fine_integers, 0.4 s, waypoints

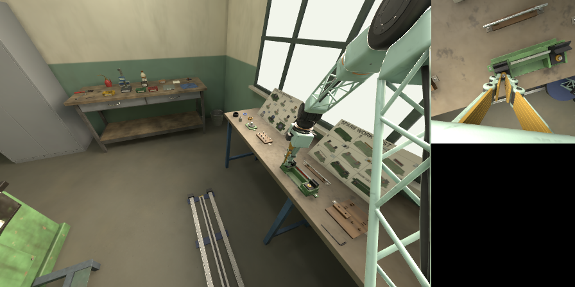R 823 171 77, 1 0 -100, -93 -38 -1, 13. Base. Camera 55 252 728, 68 38 -63, 49 -87 0
82335,17138,7667,-26041,17503,-73,1268,0,0,0

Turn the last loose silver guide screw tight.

81692,16592,7612,-30304,8163,78,1269,9,-4,-2
